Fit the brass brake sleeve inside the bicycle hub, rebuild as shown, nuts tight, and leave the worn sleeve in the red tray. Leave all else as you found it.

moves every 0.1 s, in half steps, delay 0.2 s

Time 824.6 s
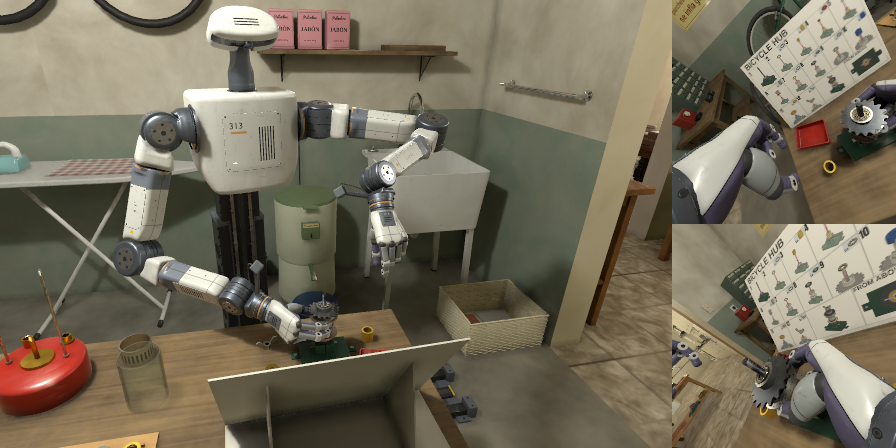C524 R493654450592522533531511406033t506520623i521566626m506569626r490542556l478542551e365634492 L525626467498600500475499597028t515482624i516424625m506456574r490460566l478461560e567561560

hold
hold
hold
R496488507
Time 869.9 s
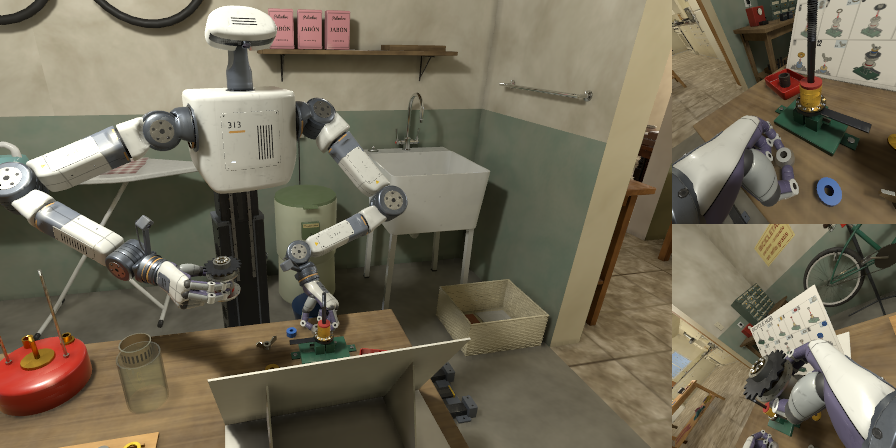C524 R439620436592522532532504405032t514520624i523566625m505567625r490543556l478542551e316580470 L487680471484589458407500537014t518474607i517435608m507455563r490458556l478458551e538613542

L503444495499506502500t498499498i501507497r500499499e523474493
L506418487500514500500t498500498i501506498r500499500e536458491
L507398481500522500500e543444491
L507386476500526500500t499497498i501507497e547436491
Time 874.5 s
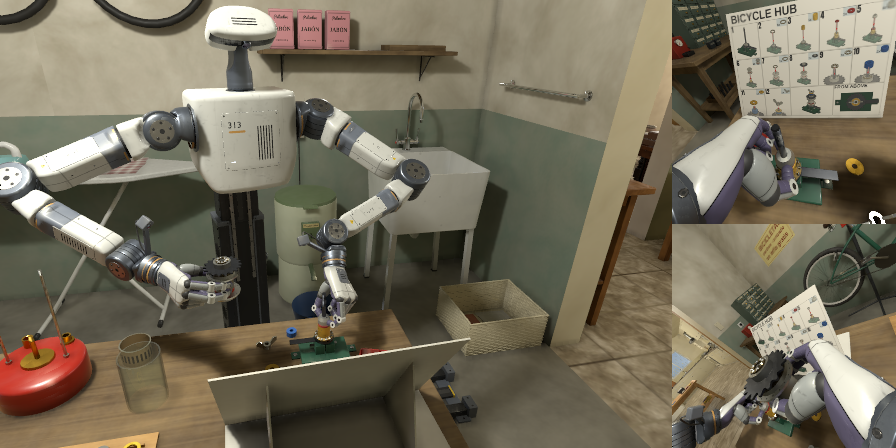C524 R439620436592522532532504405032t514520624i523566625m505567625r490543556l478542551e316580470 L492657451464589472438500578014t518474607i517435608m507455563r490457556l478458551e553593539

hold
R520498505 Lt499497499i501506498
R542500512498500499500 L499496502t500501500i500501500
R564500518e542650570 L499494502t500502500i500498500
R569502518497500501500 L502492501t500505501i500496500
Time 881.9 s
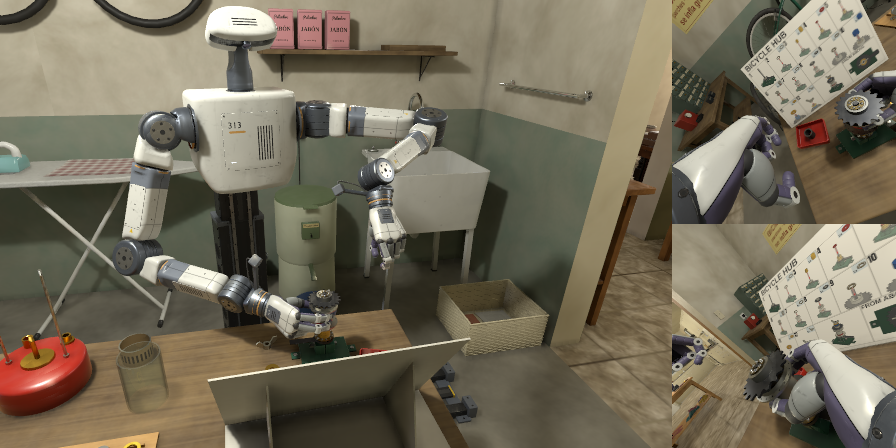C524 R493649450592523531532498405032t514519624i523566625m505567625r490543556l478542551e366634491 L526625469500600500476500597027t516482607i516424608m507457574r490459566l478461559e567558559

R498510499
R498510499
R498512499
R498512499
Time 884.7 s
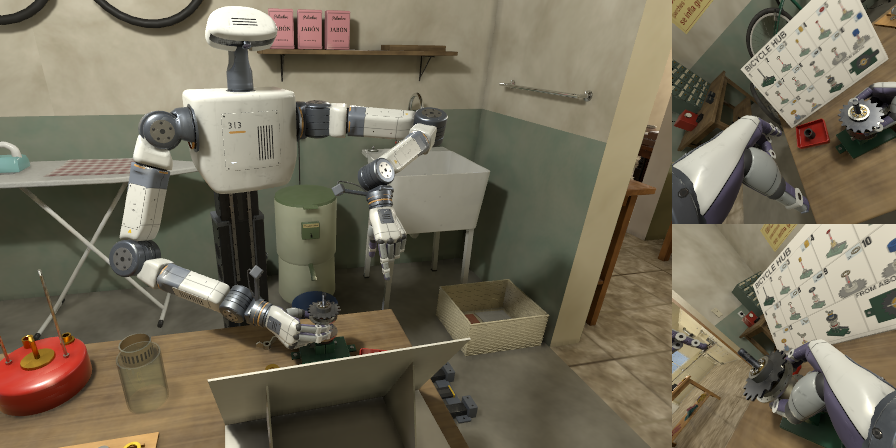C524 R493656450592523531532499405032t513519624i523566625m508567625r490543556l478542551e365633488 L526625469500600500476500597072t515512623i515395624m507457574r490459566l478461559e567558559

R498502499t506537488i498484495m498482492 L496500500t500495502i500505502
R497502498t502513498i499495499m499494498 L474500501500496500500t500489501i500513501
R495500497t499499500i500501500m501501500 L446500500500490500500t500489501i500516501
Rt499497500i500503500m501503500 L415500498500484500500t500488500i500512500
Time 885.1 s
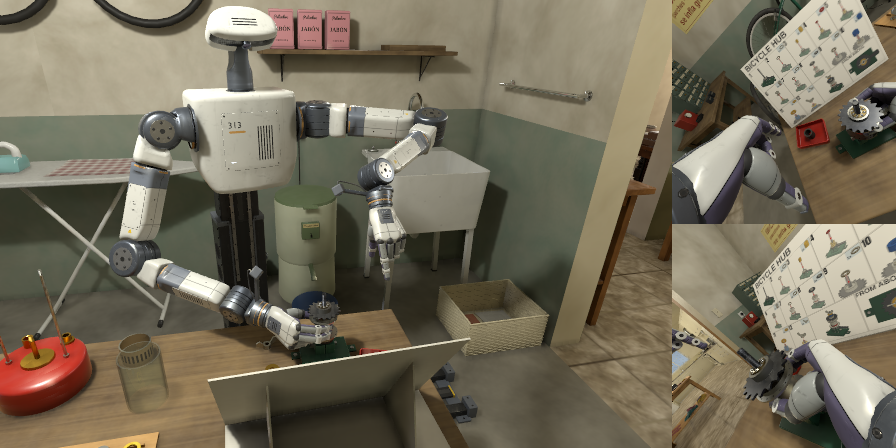C524 R493657450592523531532498405032t514519624i522566625m508567625r490543556l478542551e365633487 L524625469500600500476500597064t515507624i515400625m507457574r490459566l478461559e567558558

Rt500496500i500505500m501505500 L397500496500480500500t500489500i500512500
Rt501489500i501517500m500517500r500500503l500499504 L385500496500478500500t500488500i500513500e466518383
R494502499t502490499i501519499m499514500r500499503l500499503 L384500498500478500500t500487500i500511500
R478498494t502495500i501512500r500498507l501498506 L387506497501478498500t500489500i500505500
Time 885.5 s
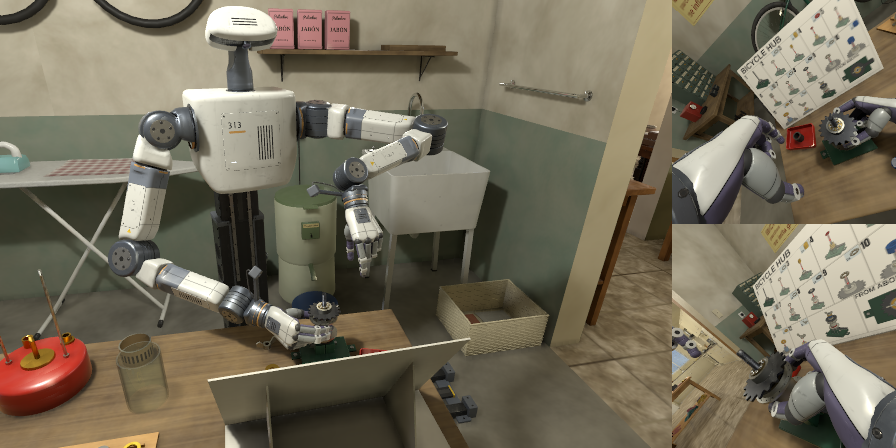C524 R492656449592523531532498405046t513513625i522573625m508574625r490543556l478541551e365633487 L506625468500600500464500593040t515492624i515418625m507457574r490459566l478461559e563562542

R454492486t501501500i501502500m498502500r500499503l500499503 L392518497500476500500t500497500i500505500
R437486481t500503500 L401540498500474500500t501483497i502520496m500500498r500500498l501499498e418554392
R430484476t500496500i500506500m499507500r500500502l500500502 L412564498500472500500t500497499i500505499m499500500r499500500l501500500e417562410
R434474474498500503500t500491500i500510500m500511500 L434586497501474498500t500501500i500495500m500500501r500500501e424570436
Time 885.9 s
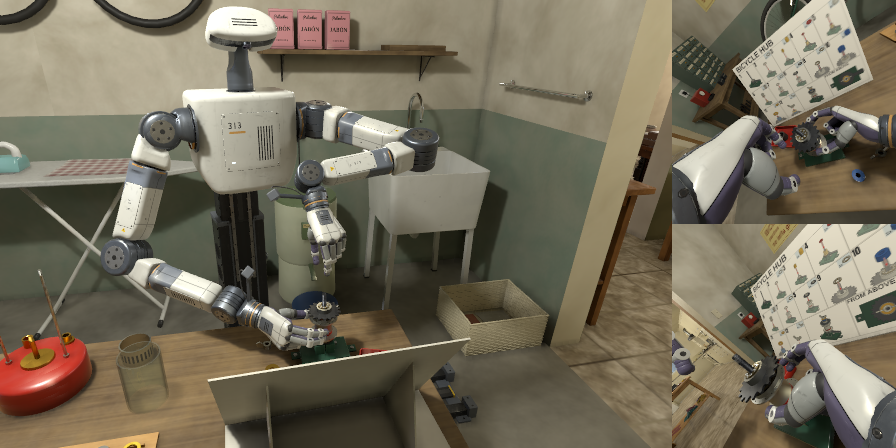C524 R485655447592523531532498405060t515508624i524584625m506583625r490541561l478540556e358630485 L485628468500600500449500586024t515481624i515429625m507457574r490459565l479461559e550569519

R437464469497500510500 L454600498500476500500e437574462
R438446463495500516500r500500502l501500502 L471608501500476500500t500504501r500500501e448576482
R435434456495500520500r500500502 L477610503500478500500e452576494
R434426451494500522500 L480610502500478500500e452572499
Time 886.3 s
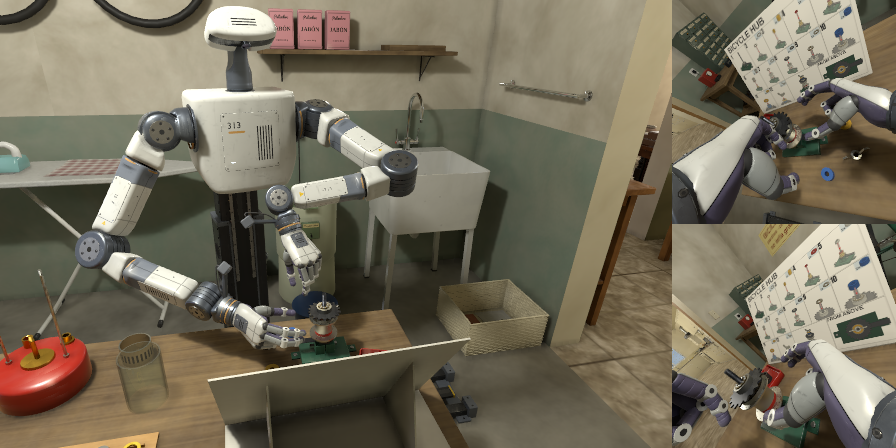C524 R472649441591529530532499405079t515500624i524594625m506594625r490541564l478539558e346624482 L475647468500600500435500576026t515482624i515425625m507457575r490460566l479461559e537583509

R432426450494500522500r500499501 L481604500500480500500e454566503
R434426451492500521500 L486586501500486500500e463550503
R434426451492500521500 L491562499500492500500
R434426451493500524500 L497534501
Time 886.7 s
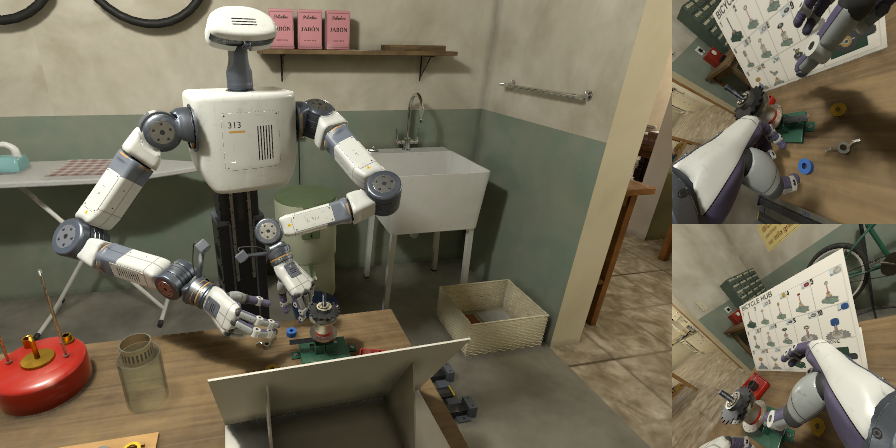C524 R459635431586543528532499405080t515499624i524594625m506594625r490540566l479539559e336614477 L471666468500600501426500567027t515482624i515425625m507457575r490460566l479461559e528596509

R435426449493500524500
R434426451493500524500
R434426451494500522500
R436428452494500522500
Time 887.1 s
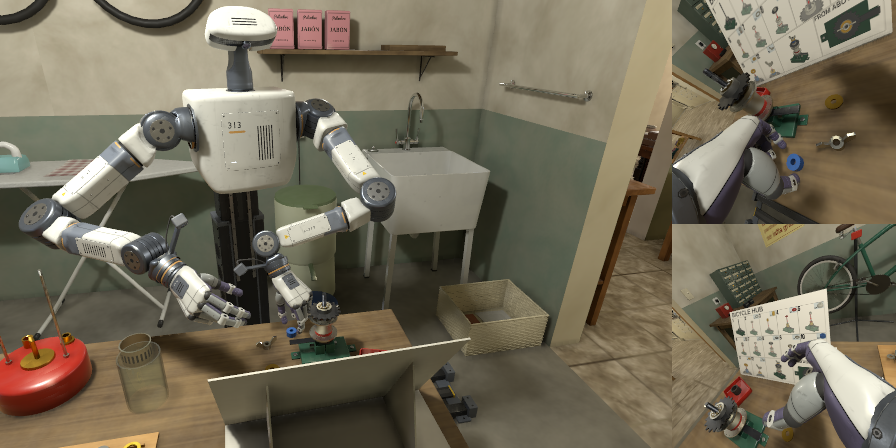C524 R446621422578557525532499405080t515499624i524594625m506594625r490540566l479539559e326598469 L471671468500600501425500566027t515482624i515425625m507457575r490460566l479461559e527598510

R439430454494500522500
R449442460494500517500
R464458471497500512500
R481478486499500506500
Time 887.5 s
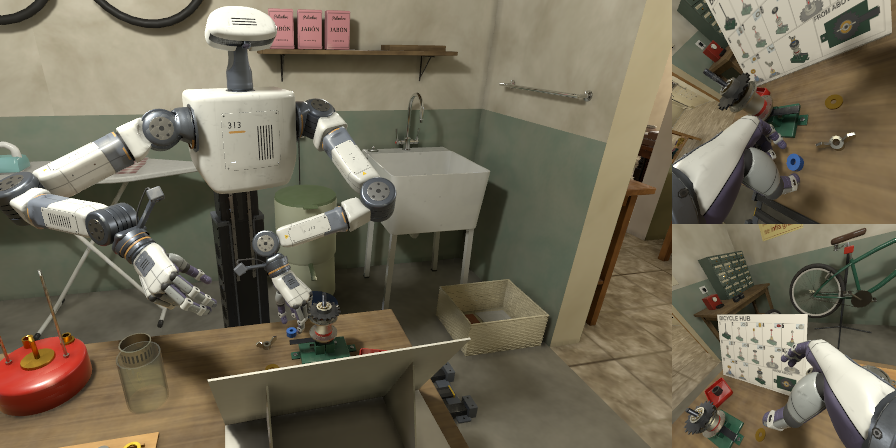C524 R434609413569569523531500405080t515499624i524594625m506594625r490540566l479539559e320581465 L471671468500600501425500566027t515482624i515425625m507457575r490460566l479461559e527598510

hold
R498500499
hold
hold
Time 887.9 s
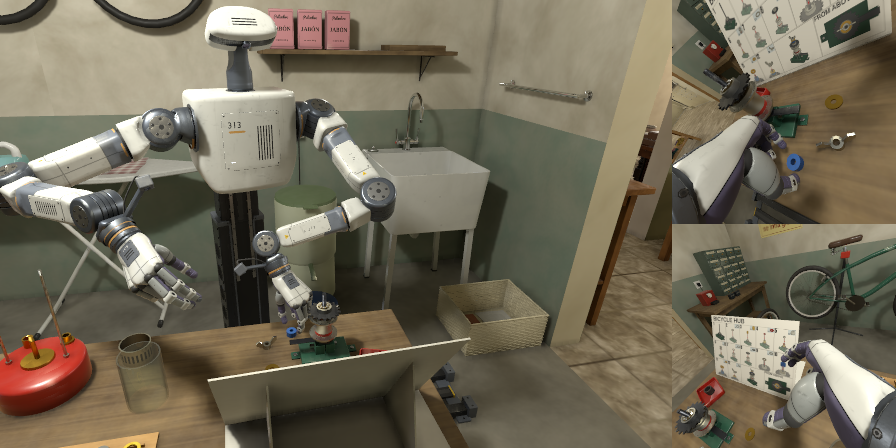C524 R431606411567571522531500405080t515499624i524594625m506594625r490540566l479539559e319578465 L471671468500600501425500566027t515482624i515425625m507457575r490460566l479461559e527598510

hold
hold
L499500497
R498502499
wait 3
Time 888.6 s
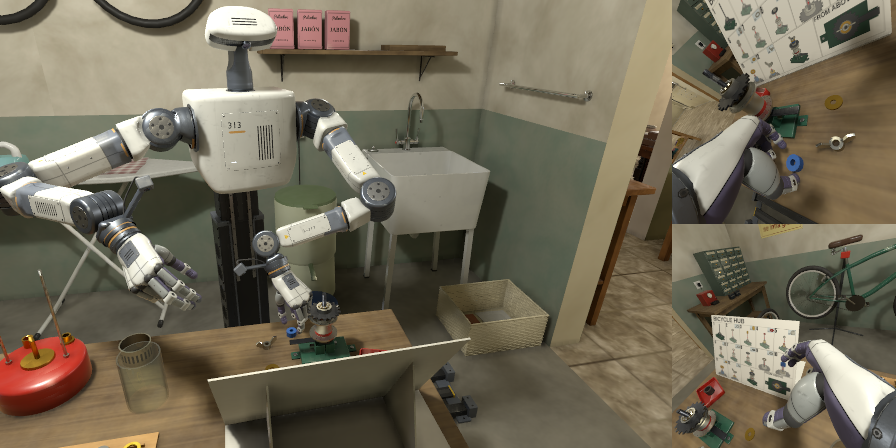C524 R431606411567570522531500405080t515499624i524594625m506594625r490540566l479539559e319578465 L471671468500600501425500566027t515482624i515425625m507457575r490460566l479461559e527598510

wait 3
L500520500t500487500i500511501
L502534501
L502532501t500489500i500511500
L503512499497500501500t500496499i500504499m500500499
L500502500t501491497i501509497m500500497r500500498l500499498
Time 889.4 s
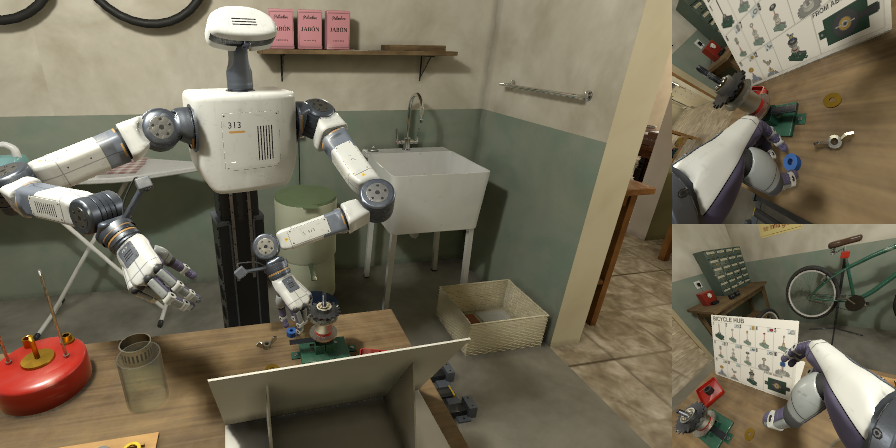C524 R431606411567571522531500405080t515499624i524594625m506594625r490540566l479539559e319578465 L471675468500600501425500566012t515472625i515434626m507457575r490460566l479461559e526600511

Lt501486496i502513496r500500497l500500497
Lt501486496i502513496m500500497l501500497
Li502513496m500500497r500500497l501500497
Lm500500497r500500497
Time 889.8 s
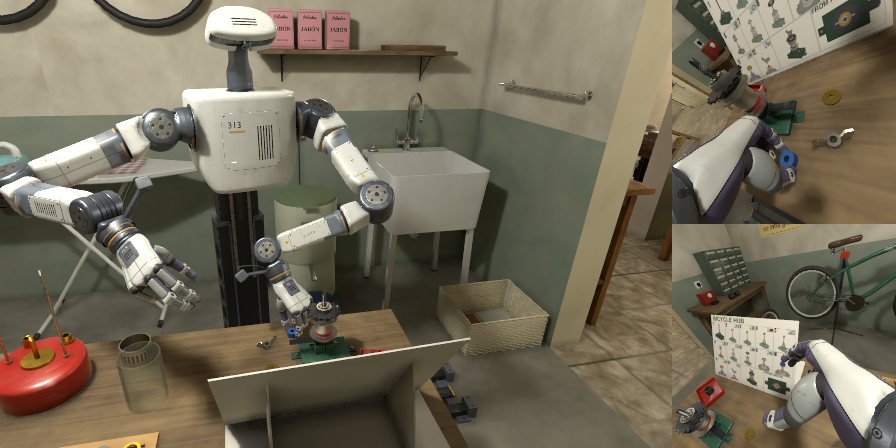C524 R431606411567571522531500405080t515499624i524594625m506594625r490540566l479539559e319578465 L471675468500600500425500566010t515470624i515435625m507457572r490460564l479461557e526601511

L500498500m500500497l500500498
L500494500m500500497r500500497l500500498
L501478498e505486491
L505458496m500500497r500499497l500499498e513474489
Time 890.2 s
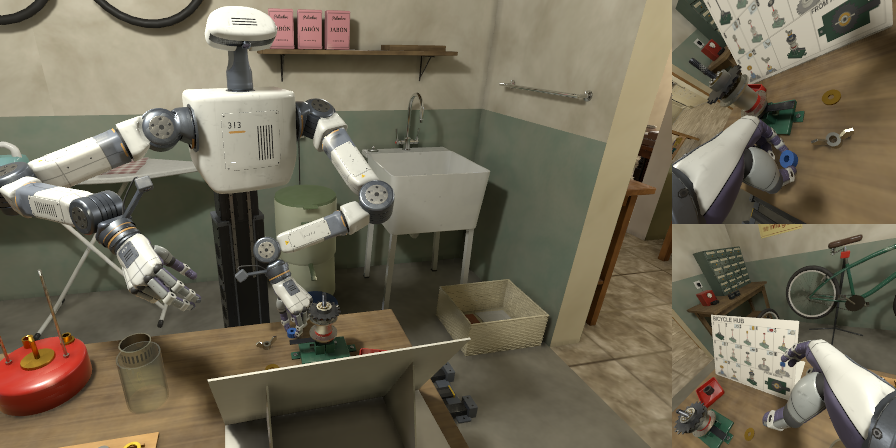C524 R431606411567570522531500405080t515499624i524594625m506594625r490540566l479539559e319578465 L471675468500600500425500566010t515470624i515435625m507456568r490460561l479461555e526600511

L511430490e522462490
L518406485500502500500m500500497r500499498e531450491
L523388481500504500500m500499498r500499498l500499499e537440492
R502500501 L528382482500506500500e537434492
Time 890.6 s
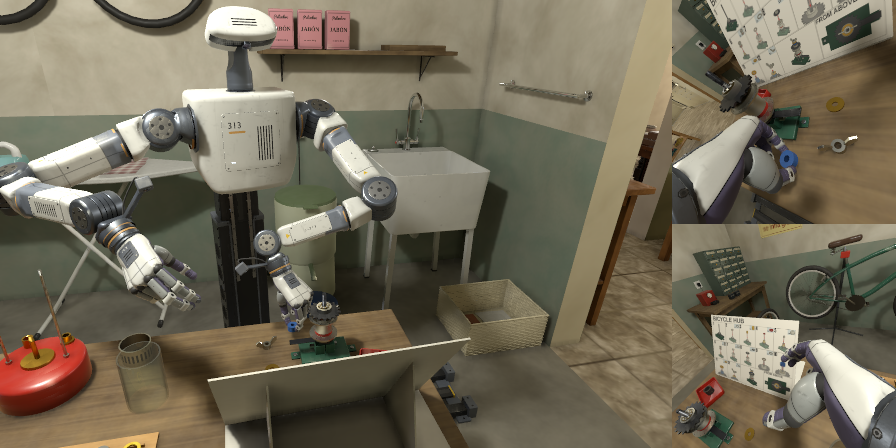C524 R431606411567570522531500405080t515499624i524594625m506594625r490540566l479539559e319578465 L472666466500600499425500566010t515470624i515435625m507456565r490459558l479460552e530594509

L526380481e536432494
L526382481501504498500m500499499r499498499l500499499e534430495
L528384477503504499500e529434499
L533390473502506501500e532432505
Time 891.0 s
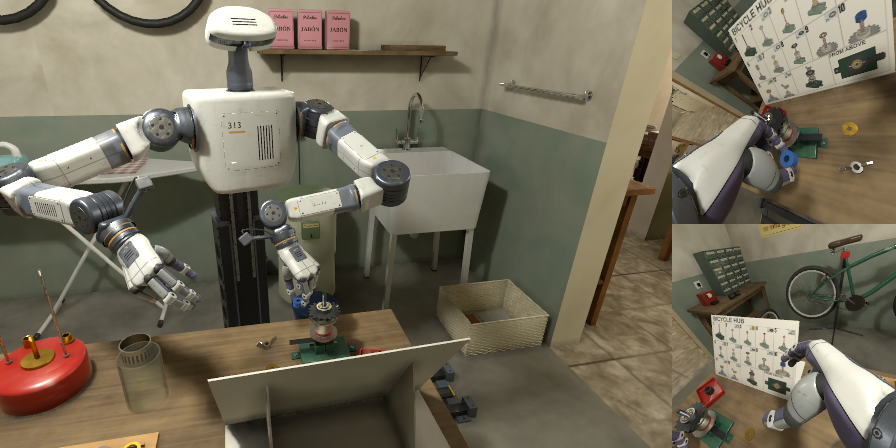C524 R431606411567570522531500405080t515499624i524594625m506594625r490540566l479539559e319578465 L477643463500600499427500569010t515470624i515435625m507455563r490458556l478459551e537581508

L548422464500506500500
L565470451
L567514452500504500500
R501500498 L551532463
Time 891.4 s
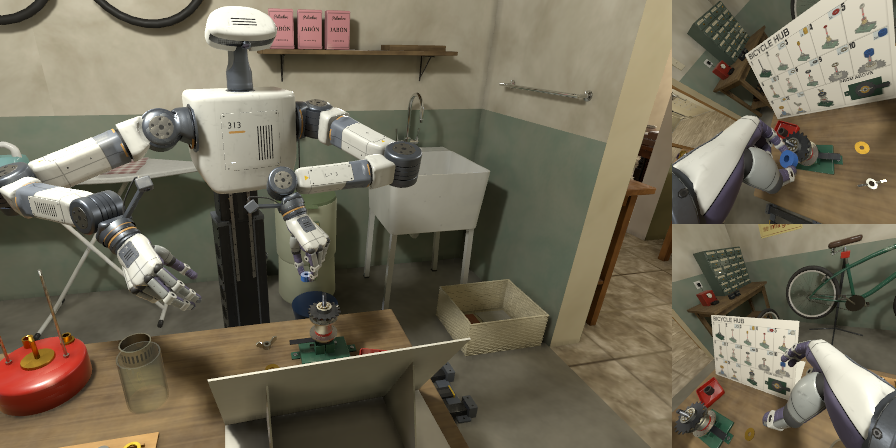C524 R431606411567570522531500405080t515499624i524594625m506594625r490540566l479539559e319578465 L484625457500600500430500571010t515470624i515435625m507455563r490457556l478458551e543571510

L525530482
L509518494
hold
hold
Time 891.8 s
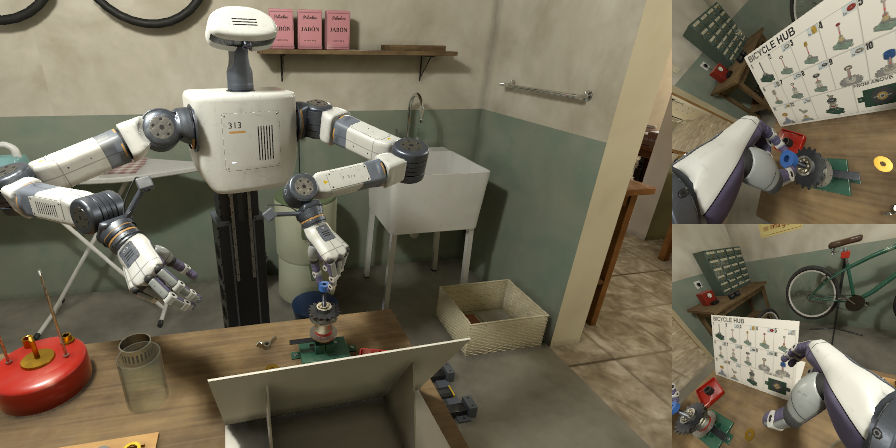C524 R432606411567571522531500405080t515499624i524594625m506594625r490540566l479539559e319578465 L493630451500600500431500572010t515470624i515435625m507455563r490457556l478458551e546572514

hold
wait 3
L497500501
L493500503
L495502504
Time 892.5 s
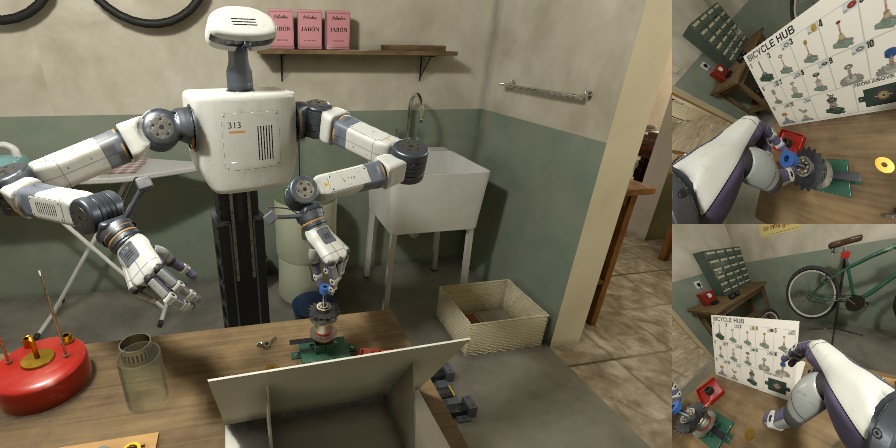C524 R431606411567570522531500405080t515499624i524594625m506594625r490540566l479539559e319578465 L493630451500600500431500572010t515470624i515435625m507455563r490457556l478458551e546572514

L496502502
L499504502
L500508500
L500510500
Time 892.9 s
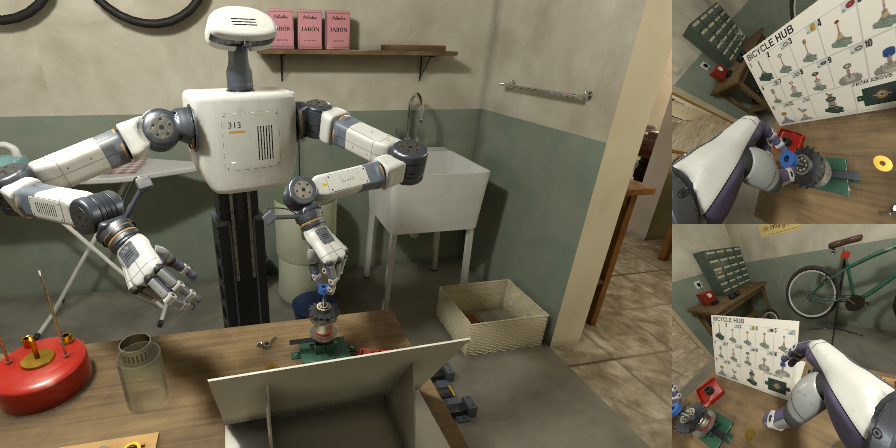C524 R431606411567570522531500405080t515499624i524594625m506594625r490540566l479539559e319578465 L492631451500600500431500572010t515470624i515435625m507455563r490457556l478458551e545573514

L500510500e498496496
L500510500e498500499
L500510500e498502499
L500512500
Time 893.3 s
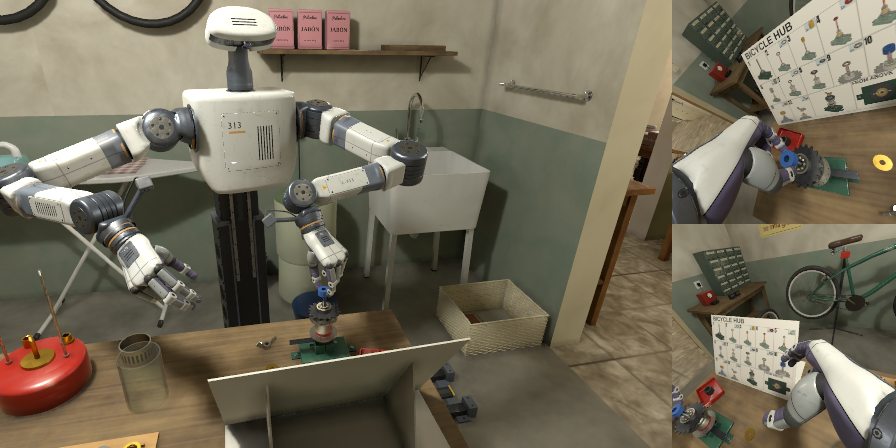C524 R431606411567571522531500405080t515499624i524594625m506594625r490540566l479539559e319578465 L492633451500600500431500572010t515470624i515435625m507455563r490457556l478458551e545573513

L500512500
L500512500
L500512500
L500512500
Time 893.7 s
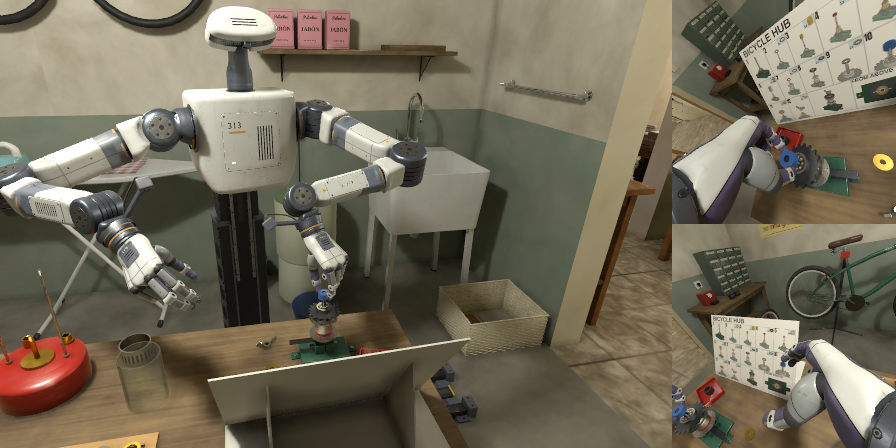C524 R431606411567570522531500405080t515499624i524594625m506594625r490540566l479539559e319579465 L492635451500600500431500572010t515470624i515435625m507455563r490457556l478458551e545574514

L500510500
L500510500
L500510500
L500510500
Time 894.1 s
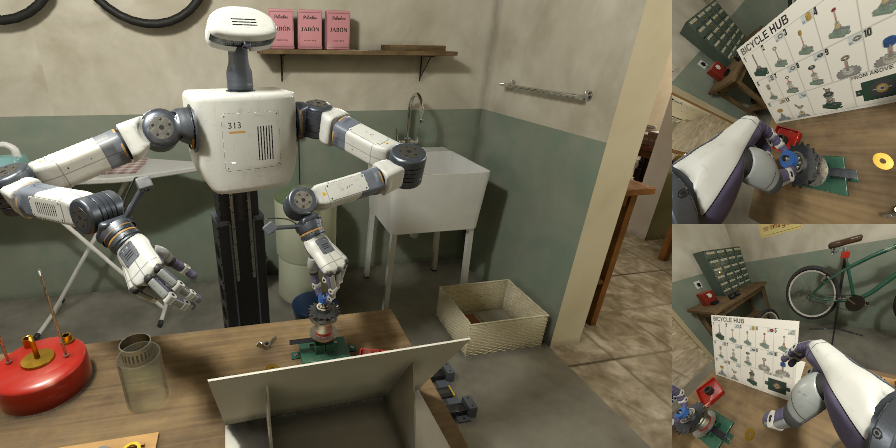C524 R431606411567570522531500405080t515499624i524594625m506594625r490540566l479539559e319579465 L492637451500600500431500572010t515470624i515435625m507455563r490457556l478458551e545576514

hold
L500500500
hold
hold
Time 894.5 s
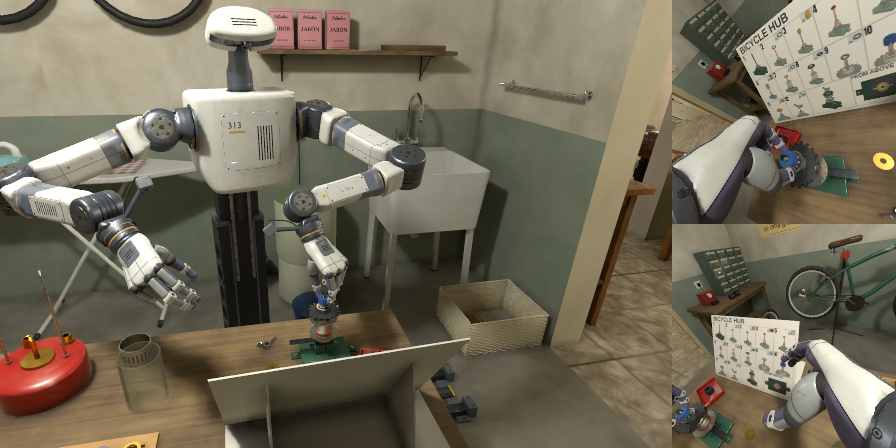C524 R431606411567571522531500405080t515499624i524594625m506594625r490540566l479539559e319578465 L492638451500600500431500572010t515470624i515435625m507455563r490457556l478458551e545576514

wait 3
L503502499t501490498i501509498
L506504501t500497499i500503499
L514504508t500501500i500499500
L519504519t500503500i500496500
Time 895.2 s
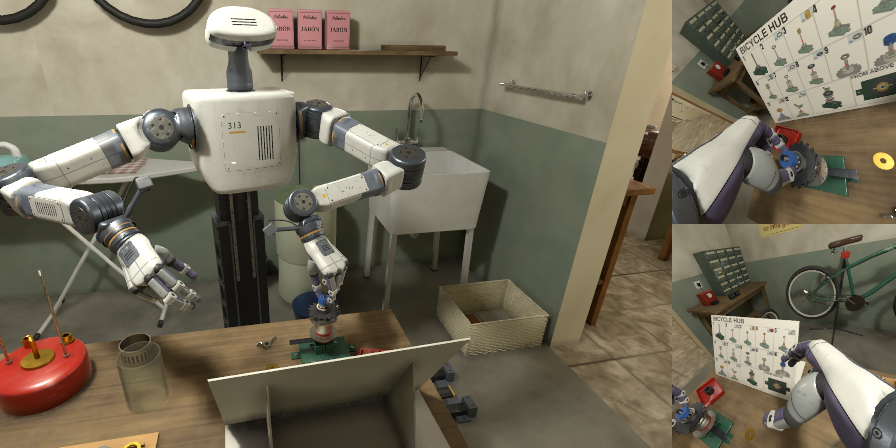C524 R431606411567570522531500405080t515499624i524594625m506594625r490540566l479539559e319578465 L492638451500600500431500572011t515471624i515435625m507455563r490457556l478458551e545576514

L513504529
L496502533t500502500i500498500m500500501r500501501l500500501
L478500510t500502500i500499500m500501505r500502504l500502504
L465500481m500502507r500501503l500501503
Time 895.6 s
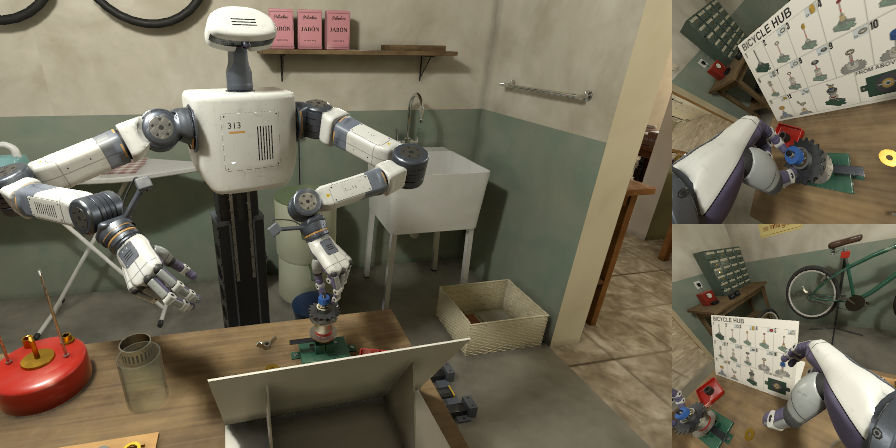C524 R432606411567570522531500405080t515499624i524594625m506594625r490540566l479539559e319579465 L495638455500600500431500572015t515473624i515432625m507455563r490457556l478458551e547577517

L457500462m499502507r500502506l501502505e460504457
L457502460t500501500m499500506l501500503e460500457
L486500454r500501505
L522500452i501508499r500500502l500500502
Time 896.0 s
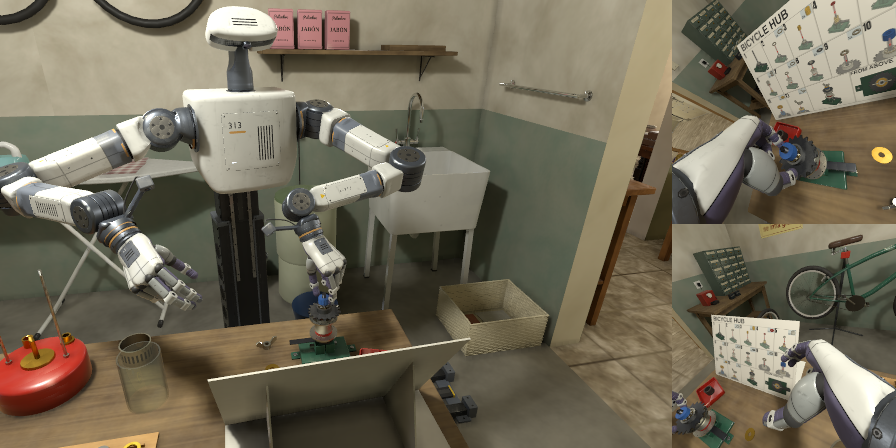C524 R432606411567571522531500405080t515499624i524594625m506594625r490540566l479539559e319578465 L489638452500600500430500572019t515475624i514424626m506457570r490459561l478460555e542577511

L546498479i500502500m500500501r500500502
L548500513m500500501r500500502
L548500533i500499500m500500501l501500501
L543502540m500500501e538490542
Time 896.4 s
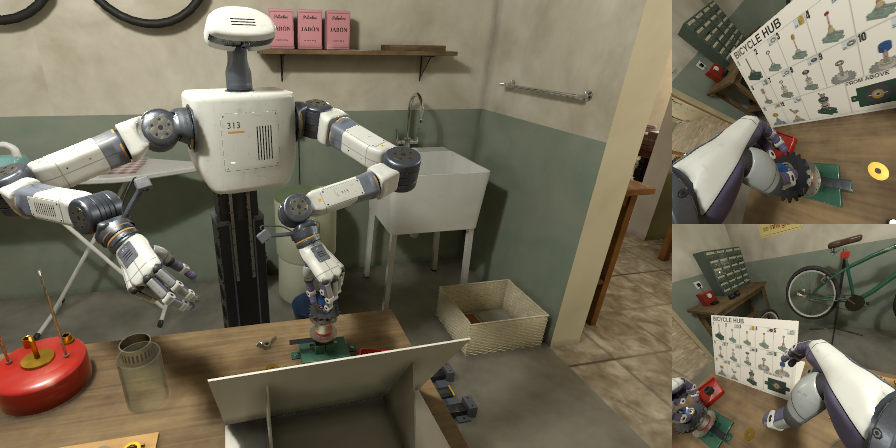C524 R431606411567570522531500405080t515499624i524594625m506594625r490540566l479539559e319578465 L492638446499600500431500572017t517476624i515432625m506456573r490460565l478460558e543577513

L518502548t490493499e524492526
L482502550t491489498l500501501
L456502522t497496499
L452500487t501499500
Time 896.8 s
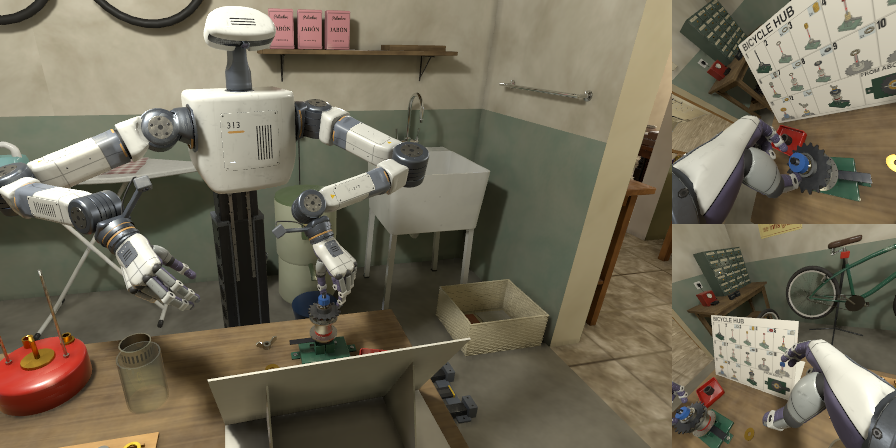C524 R431606411567570522531500405080t515499624i524594625m506594625r490540566l479539559e319578465 L497638454499600500431500572019t515477624i516431625m506457574r490460566l479460559e548576518

L454498465t502501501
L456500461i500503500
L488502455i501508499
L525500452t501500500i501508499e499490495
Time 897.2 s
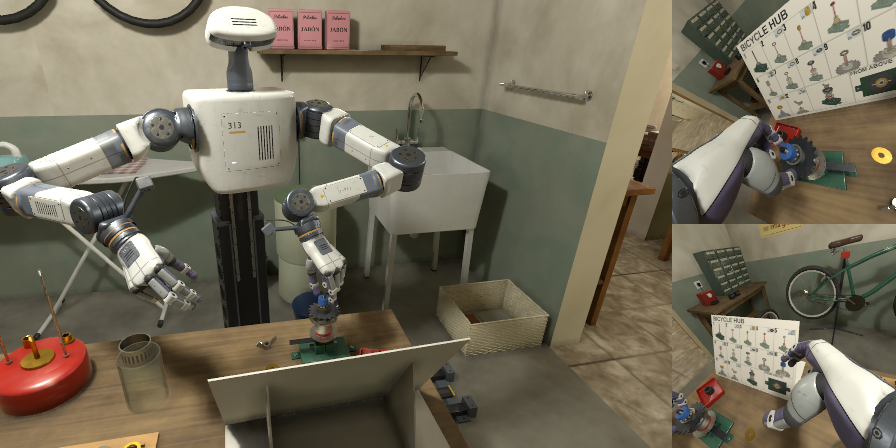C524 R432606411567571522531500405080t515499624i524594625m506594625r490540566l479539559e319579465 L489639452500600500431500572020t514475624i514424626m506456574r490460566l478461559e542578511

L548498478i500502500e521484515
L547500515m500500501e530486528
L545502534i500499500
L543502540t494499500
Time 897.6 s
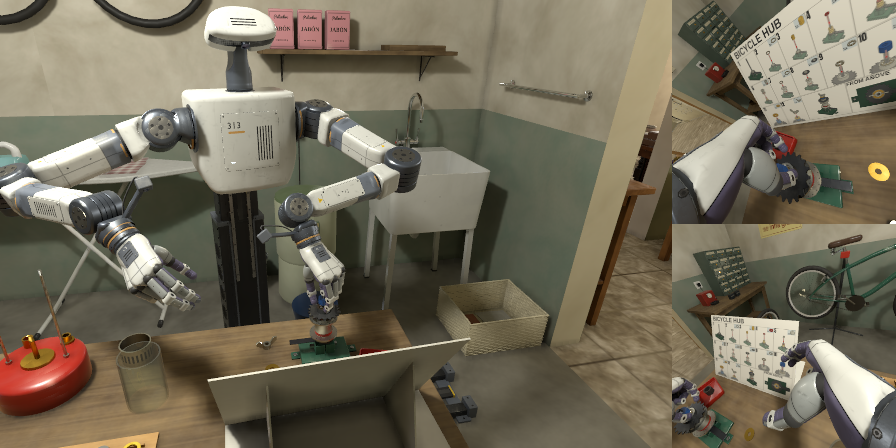C524 R431606411567570522531500405080t515499624i524594625m506594625r490540566l479539559e319579465 L492639446499600500431500572017t518476625i515432625m506457574r490460566l478461559e544576513

L519502549t490494499
L483502551t490489498
L456502522t497496499
L450500486t501500500e466508463
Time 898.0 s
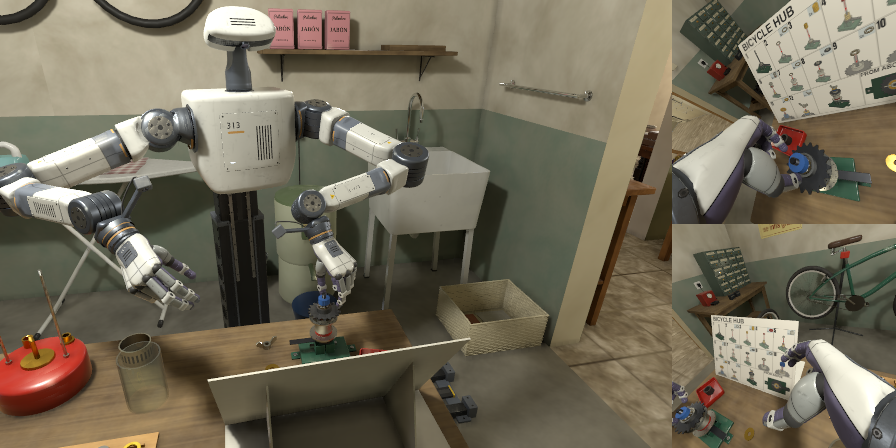C524 R431606411567570522531500405080t515499624i524594625m506594625r490540566l479539559e319578465 L497639454499600500431500572019t515477625i516431625m506457574r490460566l478461559e548577518

L452500464e460502455
L456500461i500503500
L488500455i501508499
L526500453i501508499
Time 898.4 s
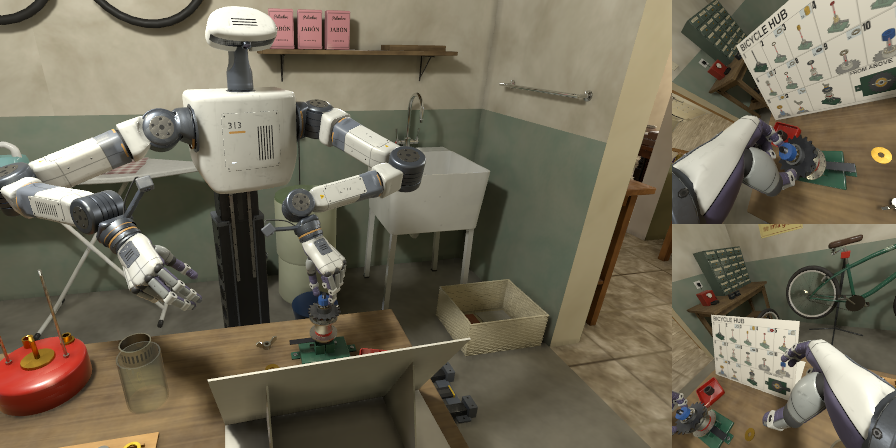C524 R432606411567571522531500405080t515499624i524594625m506594625r490540566l479539559e319579465 L489639452500600500431500572020t514475624i514424626m506457574r490460566l478461559e542578511

L548500478i500502500
L547500515e532490531
L545500534e537490539
L543502540i500499500e536492541
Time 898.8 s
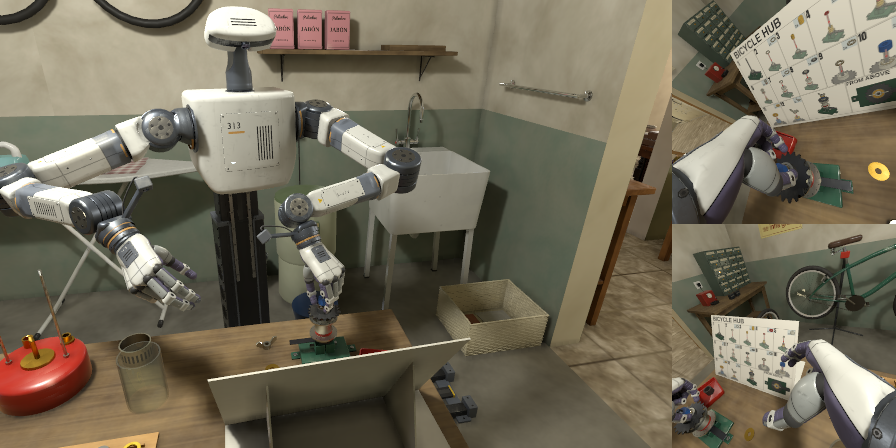C524 R431606411567570522531500405080t515499624i524594625m506594625r490540566l479539559e319579465 L492639446499600500431500572018t517476624i515432625m506457574r490460566l478461559e543577513

L518502548t490493499e525498529
L482502550t492489499
L456502522t498496499
L453500485t501500500
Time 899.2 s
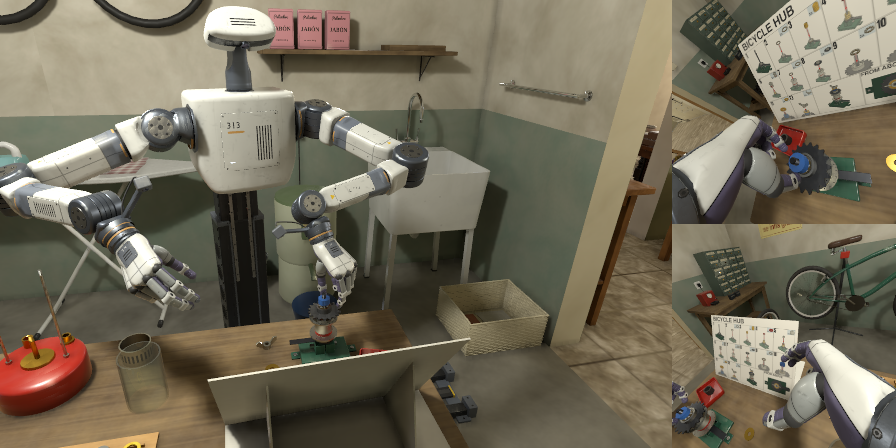C524 R431606411567570522531500405080t515499624i524594625m506594625r490540566l479539559e319579465 L497639454499600500431500572019t514477624i515430625m506457574r490460566l478461559e548577518

L454500465t502501500
L456500461i501504500
L488500455i501508499e476496474
L526498453i501508499e500484493
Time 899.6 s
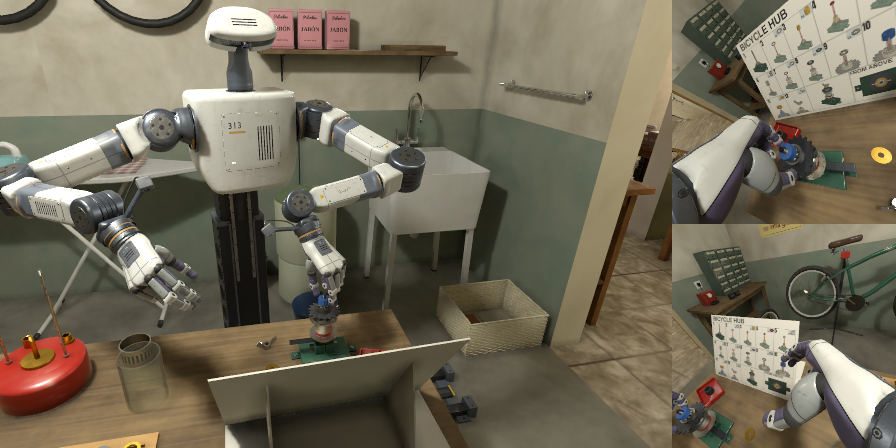C524 R431606411567571522531500405080t515499624i524594625m506594625r490540566l479539559e319579465 L489639452500600500431500572020t514475624i514424626m506457575r490460566l478461559e542579512

L548498478i500502500
L547502515i500499500
L545500534
L546502540
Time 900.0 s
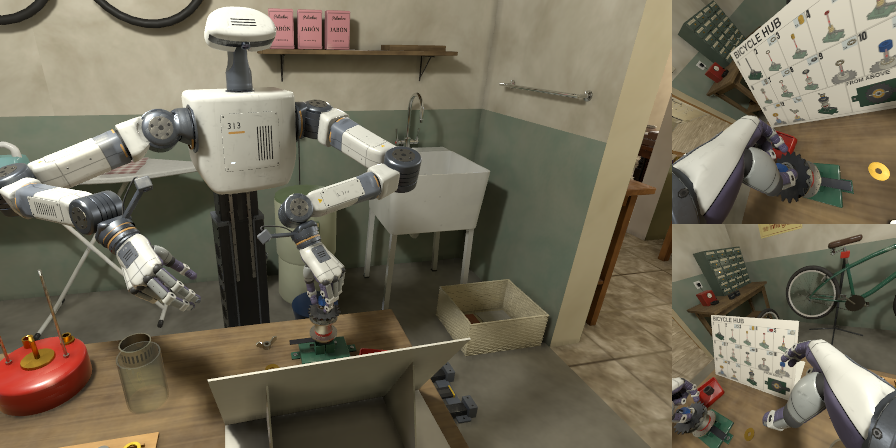C524 R431606411567570522531500405080t515499624i524594625m506594625r490540566l479539559e319579465 L492639446499600500431500572017t517476624i516432625m506457574r490460566l478461559e543577513

L519502549t490494499
L482502550t492489498e503504507
L454502521t498496499
L450500486t501499500
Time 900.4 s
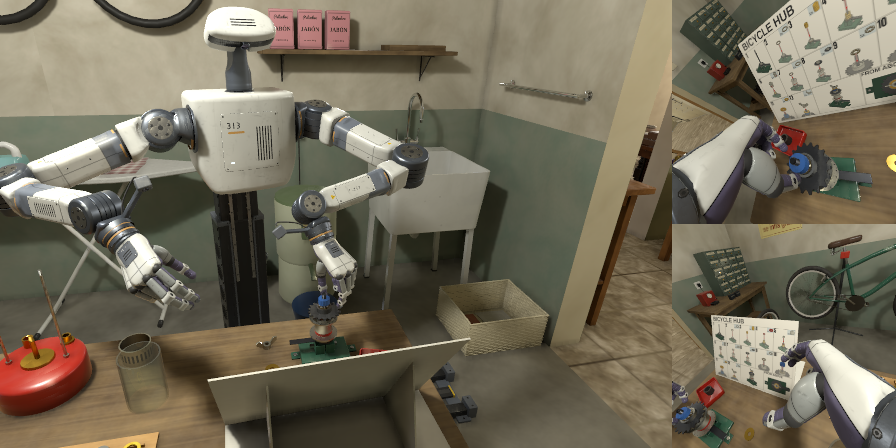C524 R431606411567570522531500405080t515499624i524594625m506594625r490540566l479539559e319579464 L497639454499600500431500572019t514477624i516431625m506456575r490460566l478461559e548577518

L454500465t502501501
L456500461
L488502455i501508499
L526500453i501508499e499488495
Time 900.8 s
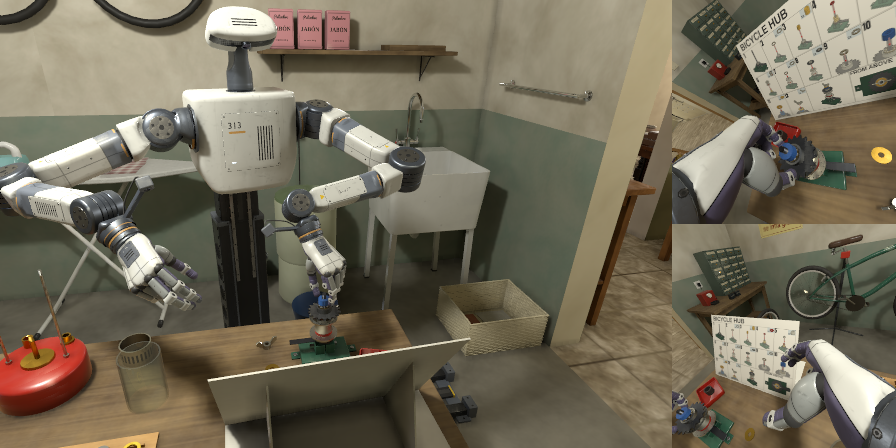C524 R431606411567571522531500405080t515499624i524594625m506594625r490540566l479539559e319579465 L489639452500600500430500572020t514475624i514424626m506457575r490460566l478461559e542579512

L548498478i500502500e521484515
L548500513e530486528
L544502536
L545502541
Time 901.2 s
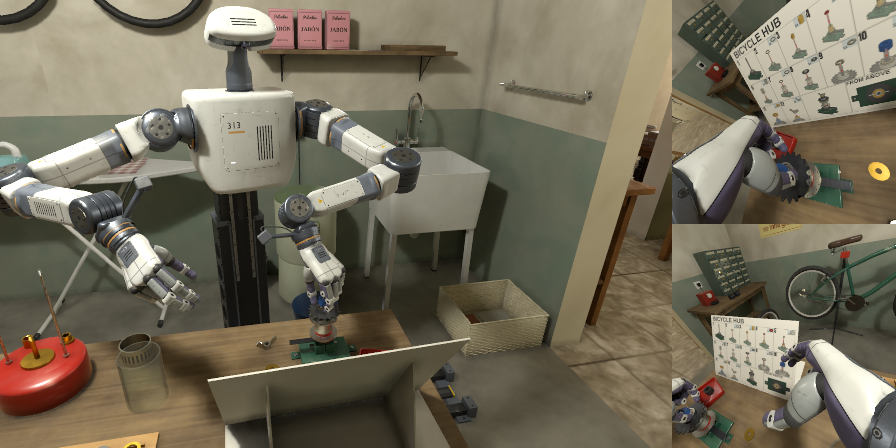C524 R431606411567570522531500405080t515499624i524594625m506594625r490540566l479539559e319579465 L492639446500600500431500572017t517476625i516432625m506457574r490460566l478461559e543577513

L519502549t490494499
L483502548t492490498
L453502523t498496499
L450500486t501499500
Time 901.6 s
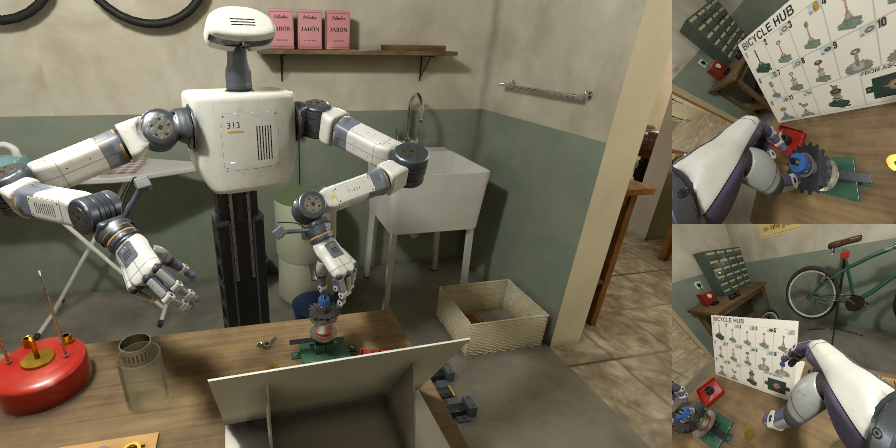C524 R431606411567570522531500405080t515499624i524594625m506594625r490540566l479539559e319578465 L497639454499600500431500572018t514477625i515431625m506457574r490460566l478461559e548577518

L454498465t502501500e461500456
L456500461
L486500454i501508499
L525500452i501508499
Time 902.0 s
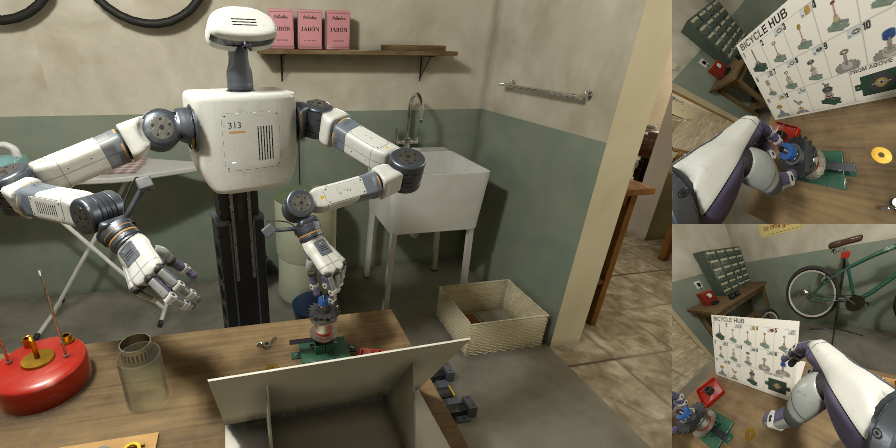C524 R432606411567571522531500405080t515499624i524594625m506594625r490540566l479539559e319579465 L489639452500600500430500572020t514475624i514424626m506457575r490460566l478461559e542578511

L548498478i500502500
L550500514i500499500
L545502534e537490539
L543502540
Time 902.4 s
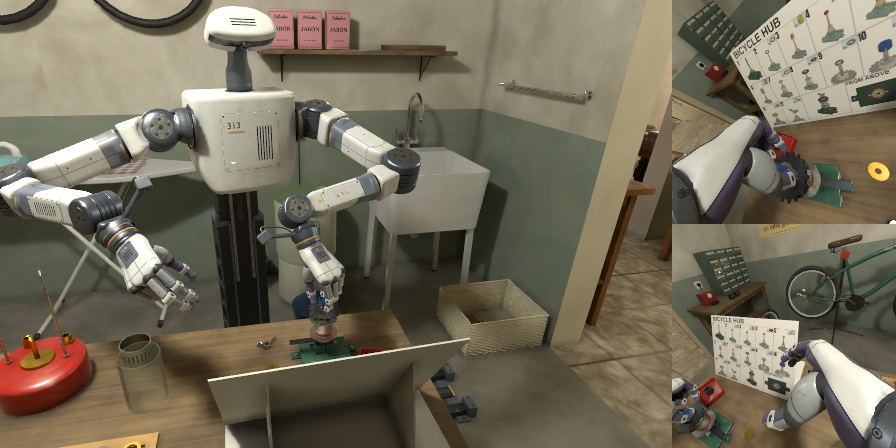C524 R431606411567570522531500405080t515499624i524594625m506594625r490540566l479539559e319579465 L492639446499600500431500572017t517476624i515432625m506457574r490460566l478461559e543578513

L518502548t490493499
L483502551t491489499
L456504522t498495500
L453500488t501500500e471506466
